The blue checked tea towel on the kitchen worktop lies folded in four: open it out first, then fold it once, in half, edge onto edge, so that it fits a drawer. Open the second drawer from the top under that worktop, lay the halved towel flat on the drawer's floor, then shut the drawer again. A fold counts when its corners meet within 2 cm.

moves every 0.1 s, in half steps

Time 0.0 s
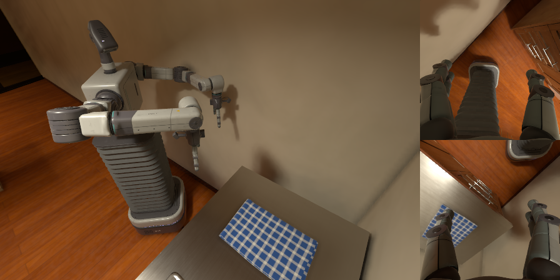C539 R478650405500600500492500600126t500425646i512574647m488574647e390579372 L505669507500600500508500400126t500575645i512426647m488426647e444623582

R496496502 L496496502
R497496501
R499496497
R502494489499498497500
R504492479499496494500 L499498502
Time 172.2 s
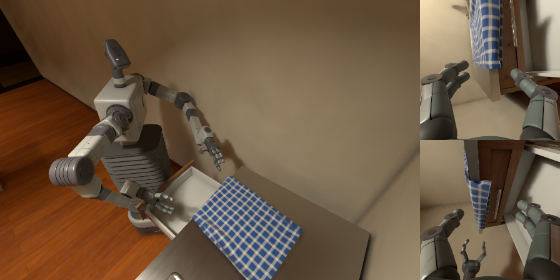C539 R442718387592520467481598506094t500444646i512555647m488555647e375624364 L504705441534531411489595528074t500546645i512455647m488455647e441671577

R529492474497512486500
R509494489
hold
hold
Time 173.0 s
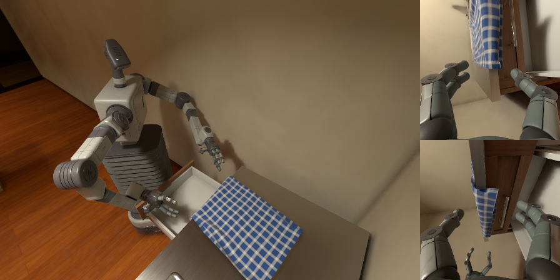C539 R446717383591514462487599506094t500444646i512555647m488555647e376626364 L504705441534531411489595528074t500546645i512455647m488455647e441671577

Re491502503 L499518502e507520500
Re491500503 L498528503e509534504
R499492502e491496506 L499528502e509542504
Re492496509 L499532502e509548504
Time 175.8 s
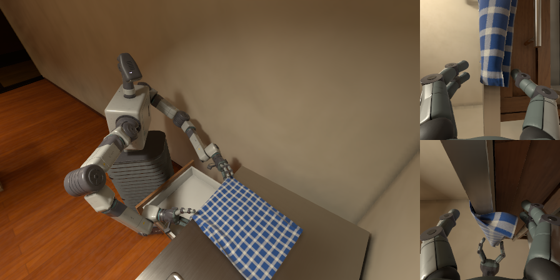C539 R472717368598491481509600499110t500436646i512562647m488563647e379636365 L516714422537511408496599510074t500546645i512455647m488455647e437696553

hold
hold
R502498501498514499500t500506500i500495500m500495500 L496496502t500494500i500506500m500506500
R505498503498526499500t500512500i500490500m500489500 L495492504t500488500i500511500m500511500
R504494505500524500500t500511500i500489500m500488500 L495490504t500488500i500512500m500512500
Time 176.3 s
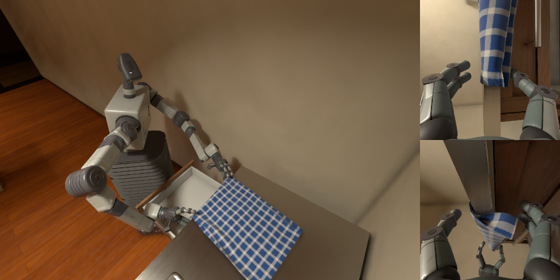C539 R473718368596491472509600497099t500441646i512558647m488558647e380638365 L516714422537511408496599510064t500541645i512460647m488460647e438696553

R501486503500516500500t500508500i500489500m500488500 L495490504t500488500i500512500m500512500
R499480502500512500500t500505500i500489500m500488500 L494492506t500496500i500504500m500504500
R498480503500510500500t500504500i500489500m500488500 L493494507t500496499i500503499m500503499
R493486507t500506500i500489500m500488500 L493496507t500498500i500502500m500502500
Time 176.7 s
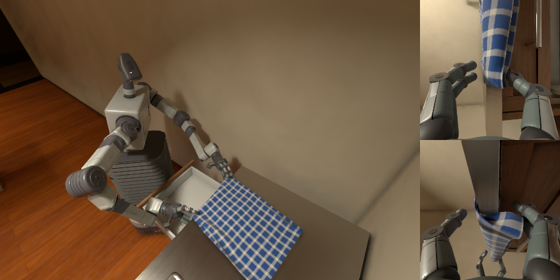C539 R473715368593491463508600497077t500450646i512544647m488543647e379637365 L515713423538511408496599510045t500531645i512469647m488469646e438697554

R489494510t500508500i500488500m500488500 L491496506t500495500i500505500m500505500
R486498510500498500500t500509500i500488500m500490500 L491494506
R485498512t500508500i500495500m500495500 L490494508t500499500i500501500m500501500
R484498513t500510500i500495500m500496500 L492494509t500495499i500504499m500504499
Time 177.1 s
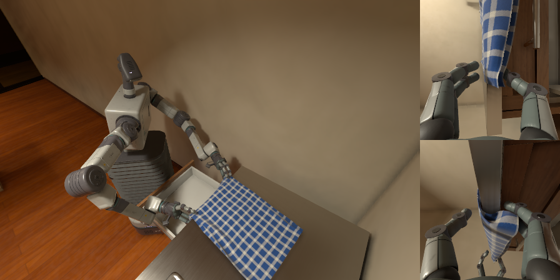C539 R471715370593492463508600497055t500459646i512532647m488531647e379637365 L514712424538511408496599510037t500527645i512473646m488473646e437698556

R484498513500498500500t500501500i500498500m500499500 L492494509t500499500i500502500m500502500
R487494513t500503499i500494499m500495499 L493494507t500497500i500502500m500502500
R487492513500496500500t500503500i500499500m500499500 L491494506t500501501
R484492513t500505500 L491490506
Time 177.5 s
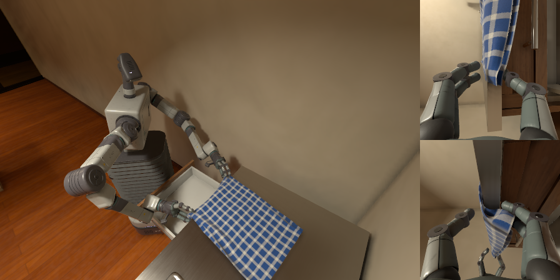C539 R468714373593492465508600497047t500464646i512528647m488528646e379636365 L513712425538511408496599510032t500525645i512475646m488475646e437699558

R484492513499496502500t500505500i500501500 L490488508503500499500
R484492513501496503500t500503499i500497499m500497499 L490486508
R484492513t500502500i500501500m500501500 L491486506
R487490513502496501500i500501500m500501500 L495488504
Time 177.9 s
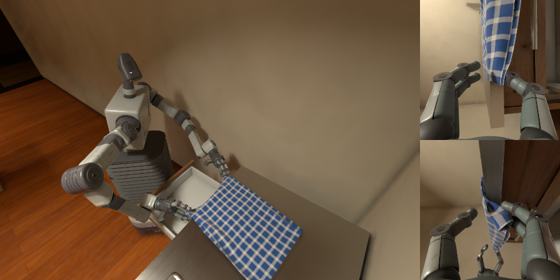C539 R465713375594493467506600498042t500469645i512528646m488528646e377634365 L512710426538512408496599511033t500526646i512475646m488475646e438699561

R489488510t500501500e487490501 L498488503502500501500
R490486508501496503500 L498488503
R489484510 L496486502
R489484510501496503500 L496488502
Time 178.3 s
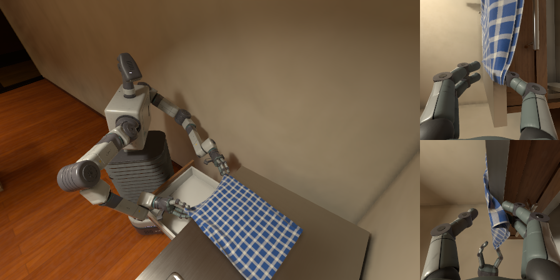C539 R463711377595495469505600498042t500470645i512529646m488529646e375630366 L511708426537513408495599512033t500526646i512475646m488475646e439698562

R489484510501496503500 L496488502
R491480506499498504500 L498488503502500501500
R494478506501498506500 L498488503
R495478504 L498490503
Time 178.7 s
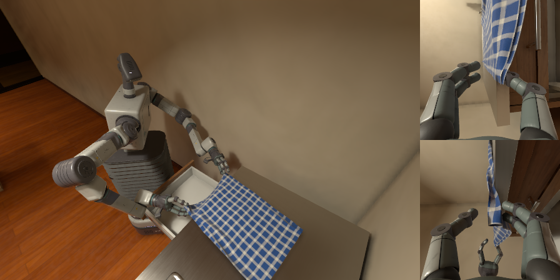C539 R462708378596498471502600499042t500470645i512529646m488529646e372626368 L512706426537514408495599513033t500526646i512475646m488475646e440696562

R497480505502496504500 L497492501
R498486503
hold
hold
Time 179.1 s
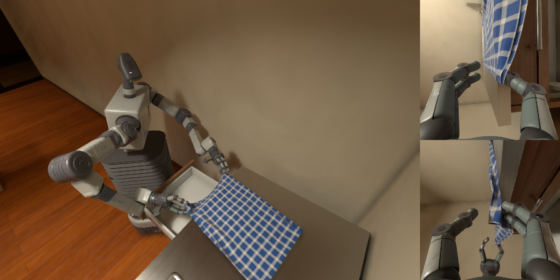C539 R462706378596500473500600500042t500470645i512529646m488529646e370622369 L512706426537514408495599513033t500526646i512475646m488475646e440696562

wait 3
R496500502t500505500i500495500m500495500 L496500502t500494500i500504501m500504501
R497502501 L498504503
R497502501t500505500i500495500m500495500 L499504502t500494500i500505500m500505500
R499502502499500502500t500505500i500495500m500495500 L499502502t500494500i500506500m500506500
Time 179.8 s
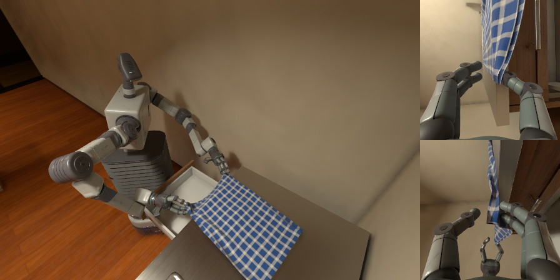C539 R462707378596500473500600500033t500475645i512525646m488525646e371623369 L512707426537514408495599513024t500520646i512479647m488479647e440696562

Rt500505500i500495500m500495500 Lt500494500i500506500m500506500
R497500501t500505500i500495500m500495500 L498502503t500494500i500506500m500506500
R497500501502500501500t500505500i500495500m500495500 L498502503t500494500i500506500m500506500
R497502501t500505500i500495500m500495500 L498502503t500494500i500506500m500506500
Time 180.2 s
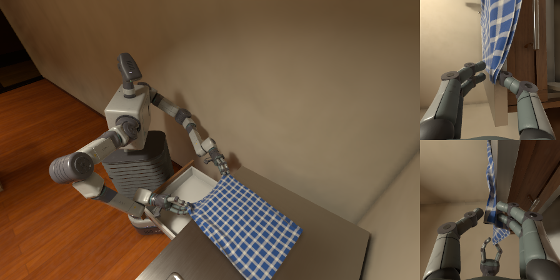C539 R462708378596501473499600500022t500481645i512519646m488519646e371623369 L512708426537514408495599513010t500513646i512486647m488486647e440697562

R497500501t500505500i500495500m500495500 L497502501t500494500i500506500m500506500
R497502501499498502500t500505500i500495500m500495500 Lt500494500i500506500m500506500
Rt500505500i500495500m500495500 Lt500494500i500506500m500506500
R497500501t500505500i500495500m500495500 Lt500494499i500506499m500506499
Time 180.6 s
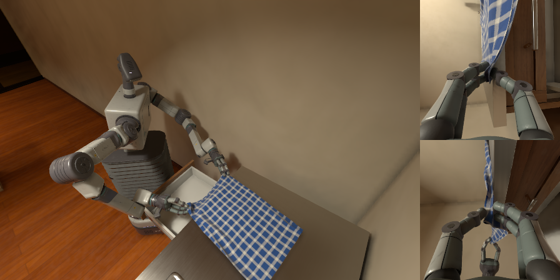C539 R462709378596502474498600500010t500486645i512513647m488514647e371623368 L511709426537514408495599513000t500507646i512492648m488492648e439697562

R497498501502500501500t500505500i500495500m500495500 L498496503t500494499i500507499m500507499
Rt500505500i500495500m500495500 Lt500496498i500504498m500504498
Rt500505500i500495500m500495500 Lt500492496i500507497m500507497
Rt500505500i500494500m500494500 Lt500487494i500510495m500510495
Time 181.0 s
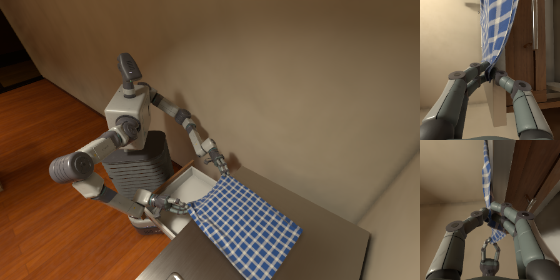C539 R462709378596503474497600501002t500490646i512509647m488509647e371623369 L512709426537514408495599513000t500507647i512493648m488493648e440697562

R497494501t500507499i500493499m500493499 L499496502t500485493i500512495m500512495
Rt500502499i500492499m500492499
Rt500506498i500494498m500495498
Rt500511495i500491496m500492496
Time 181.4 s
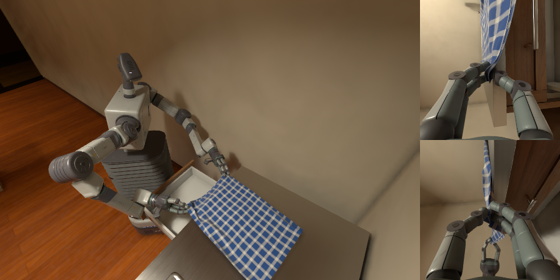C539 R461709378596503474497600501001t500490647i512508649m488507648e371622369 L512709426537514408495599513000t500506647i512493648m488493648e440697562

Rt500516493i500489494m500490495
Rt500517493i500487494m500489495
Rt500517493
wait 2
L496494502
R498488503 L496486502
R498476503e504482498 L496474502e497474493
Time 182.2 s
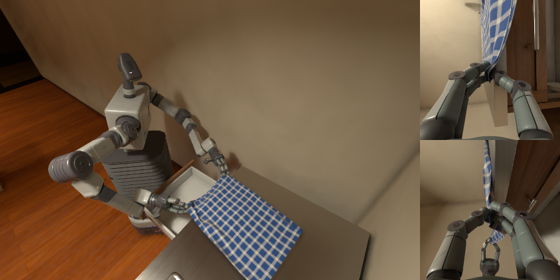C539 R461708378596503474497600501000t500490647i512509649m488507648e371622369 L512707426537514408495599513000t500506647i512493648m488493648e440697562

R496464502e505468496 L498462503e492454490
R496452502e502460494 L496448502499500497500e489438488
R496448502e496456495 L494448501e490436489
R499444502e495454497 L497444501e492436490
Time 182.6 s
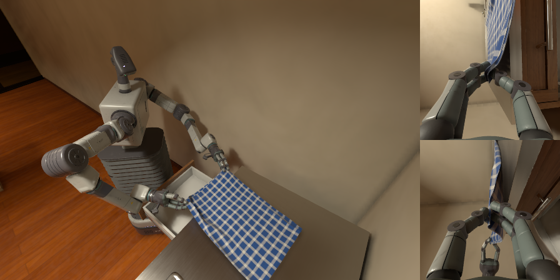C539 R461698378596503474497600501000t500490647i512509649m488507648e371613368 L511697426537514408496599513000t500506647i512493648m488493648e438687561

R499448502e493458496 L499450502e492438490
R499454502e494464494 L498456503e490440489
R497456501e494466494 L498456503e490438489
R497454501e494464494 L497454501e492438487
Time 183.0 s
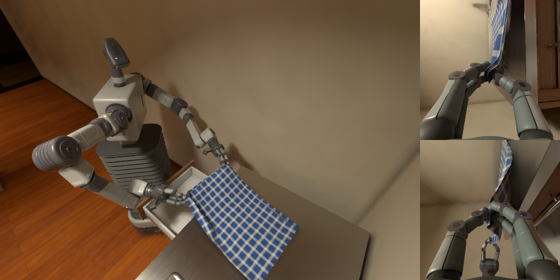C539 R461689378596503474497600501000t500490647i512509649m488507648e369605368 L512688426537514408496599513000t500506647i512493648m488493648e436674560

R499452502e496462495 L497452501e492438487
R498452503e496462495 L496452502e492438487
R498452503e496460495 L498452503e493438488
R499450502e495460497 L498452503e493438488
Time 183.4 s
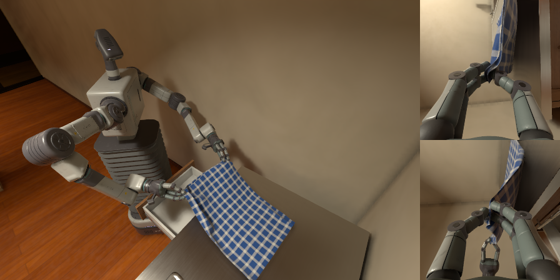C539 R461679378596503474497600501000t500490647i512509649m488507648e368596367 L511678426537513408496599513000t500506647i512493648m488493648e434662558

R499454502e498462496 L498454503e493440486
R499454502e498462496 L498456503e493440486
R498454503e499460497 L496454502502500501500e493440486
R496454502e499458497 L498454503e493442486
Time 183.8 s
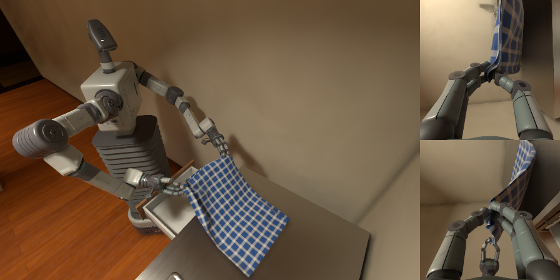C539 R461670378596503474497600501000t500490647i512509649m488507648e367587366 L512670426538514408495599514000t500506647i512493648m488493648e433651557

R497456501e501460498 L498456503e493444486
R499460502e503464495 L497462501e491448485
R498472503e508474495 L497472501e489456483
R498486503e507486497 L498488503e494476487
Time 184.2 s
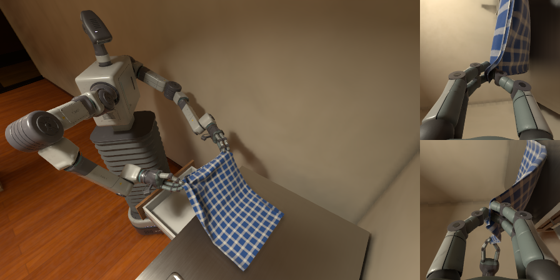C539 R461664378596503474497600501000t500490647i512509649m488507648e368580366 L512663426537514408495599514000t500506647i512493648m488494648e431640555

L498496503499500502500
hold
hold
hold
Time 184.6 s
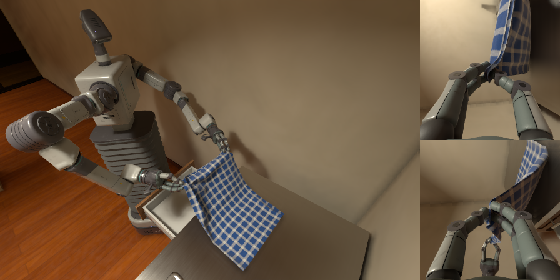C539 R462664378596503473497600501000t500490647i512509649m488507648e368580365 L512664426537514408494599513000t500506647i512493648m488493648e431640554

hold
hold
hold
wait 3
Re491504499
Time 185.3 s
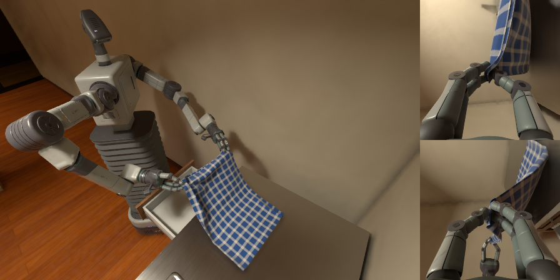C539 R462664378596503474497600501000t500490647i512509649m488507648e368580365 L512664426537514408494599513000t500506647i512493648m488493648e431640555

Re478510497
Re469514496
R497496501e464516496
Re466518497
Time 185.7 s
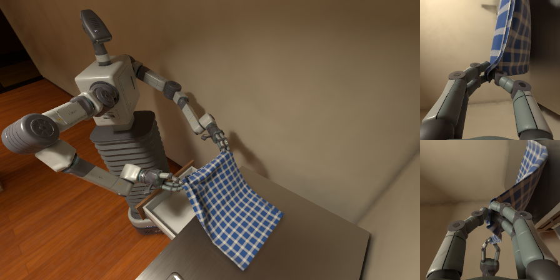C539 R462664378596503474497600501000t500490647i512509649m488507648e363582365 L512664426537514408495599513000t500506647i512493648m488493648e431640555

Re468518498
Re469518499
Re464520500
R496496502e466522501
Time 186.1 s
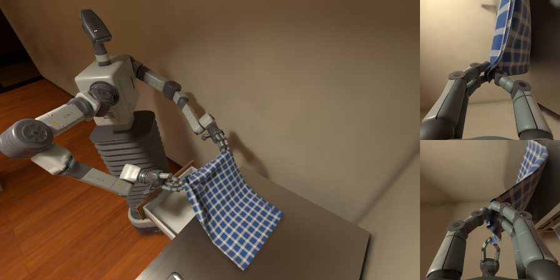C539 R462664378596503474497600501000t500490647i512509649m488507648e356586365 L512664426537514408495599513000t500506647i512493648m488493648e431640555

Re463524502
Re465524503
Re461530505
Re460532507
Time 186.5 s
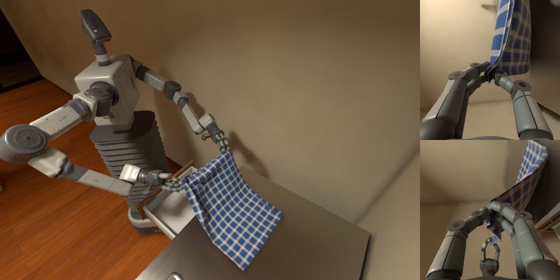C539 R461664378596503474497600501000t500490647i512509649m488507648e348592366 L512664426537514408495599513000t500506647i512493648m488494648e431640555

R498496503e457530508
Re457534510
Re456536512
Re457540515
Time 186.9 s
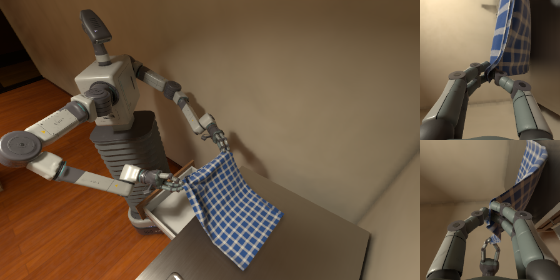C539 R462664378596503474497600501000t500490647i512509649m488507648e340599368 L512664426537514408494599513000t500506647i512493648m488493648e431640555

Re455544518
R498498503e451550523 Le499498494
R498498503502500501500e451554528
Re451554530
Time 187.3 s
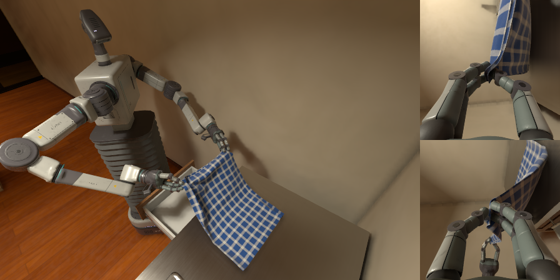C539 R462664378596503474497600501000t500490647i512509649m488507648e330609373 L512664426537514408495599513000t500506647i512493648m488494648e431640555

Re453558536
Re455560540
Re458568546
Re464566548
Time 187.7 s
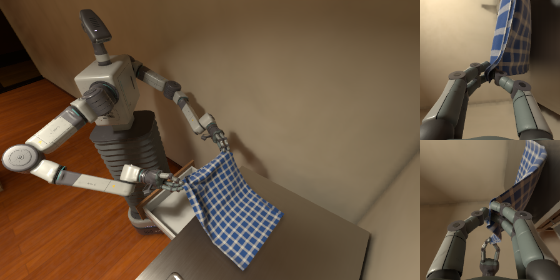C539 R462664378596503473497600501000t500490647i512509649m488507648e321622381 L512664426537514408495599513000t500506647i512493648m488494648e431640554

R498496503500498500500e467564550
Re473562552
Re480558549
hold
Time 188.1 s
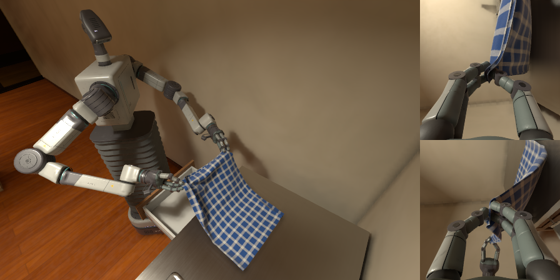C539 R461664378597503474497600501000t500490647i512509649m488507648e315636392 L512664426537514408495599513000t500506647i512493648m488493648e431640554

hold
hold
hold
hold
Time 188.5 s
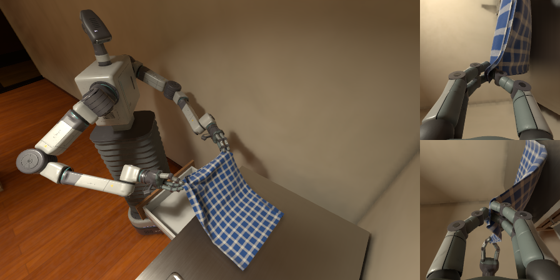C539 R461664378597504474497600501000t500490647i512509649m488507648e314636393 L512664426537514408495599513000t500506647i512493648m488494648e431640554

hold
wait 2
R496456495499490494500e508428455 L493456503503498499500
R497416491499480490500e515372429 L491414503506496502500
R499392494499472487500e523350432 L489388502508496503500
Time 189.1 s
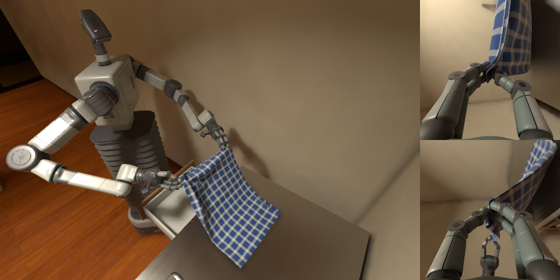C539 R461656377598500480500600500000t500490647i512509649m488507648e315624386 L511656426538516409494599515000t500506647i512493648m488494648e433637558

R499392494500472486500e521360454 L487390501509496504500e522460517
R496388495500472486500e520368470 L485388505508496503500e532426524
R494390498500472486500e517382485 L478392507507496504500
R490392505502474487500e506404502 L484394518508496503500
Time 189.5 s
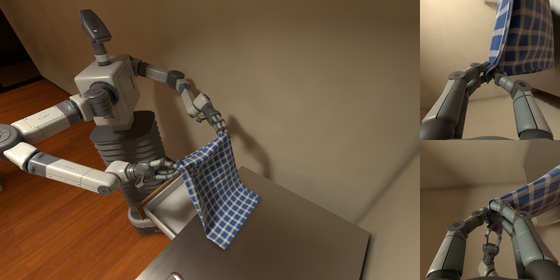C539 R461635376600491500509600501000t500490647i512509649m488507648e318596379 L509634427541522412491597521000t500506647i512493648m488494648e440623564

R485394512502478489500m500488495e496420514 L475392517
R477394516502480489500 L469392525504500501500
R474404519502482489500 L464404529503500502500
R471458522503488495500 L464456529507500504500
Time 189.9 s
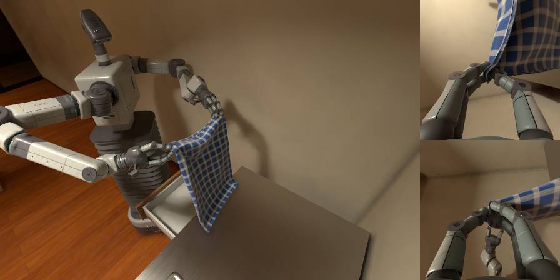C539 R458614379598484515515599504000t500490648i512509649m488507648e317580384 L503614431541526413489597524000t500506647i512493648m488494648e443607571

R472520520 L469520525511500505500
R482568512501504503500e498534492 L483572515511500505500
R495592504500510507500e505552482 L495594504511500505500
R508600495500516512500e507564478 L507600493510498507500
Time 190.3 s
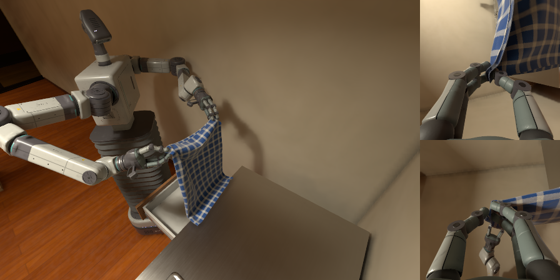C539 R454625382598486514513599505000t500490648i512509649m488507648e316584383 L500624434540534415486594531000t500506647i512493648m488494648e443609574

R514602490500522514500 L513600487510498507500
R516598487499526516500 L517598485510496507500
R519596486501526517500 L520596484512496508500
R520592487501524517500e528564480 L518590483511496509500
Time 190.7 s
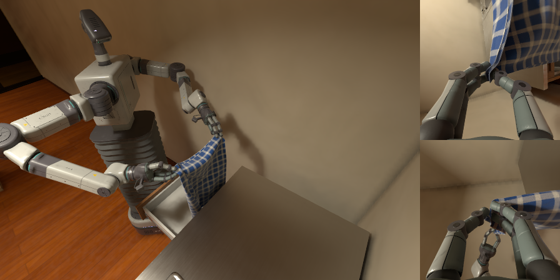C539 R458646378600497497503600504000t500490647i512509649m488507648e318601380 L504646431540543419480590538000t500506647i512493648m488494648e442615567

R520586487500522514500e541548474 L518584483510496507500
R518574488500520514500 L517574485508498505500
R514558490500516512500 L512560489507498504500
R505532496498510506500 L508528495
